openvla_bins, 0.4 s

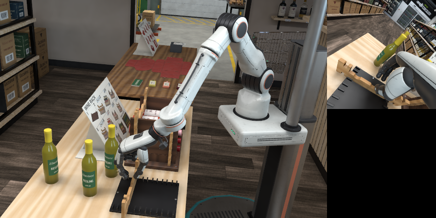R -128 255 1353, -11 91 41, -99 -14 6, 20, tips 21 45 176, 33 87 178, 9 87 178, -14 57 94, -30 55 84. Base. Camera 897, 6 -91 -41

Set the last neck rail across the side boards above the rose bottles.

130 150 136 128 128 128 38 128 128 128 128 128 128 128 128 128 128 128 128 128 128 128 128 128 128
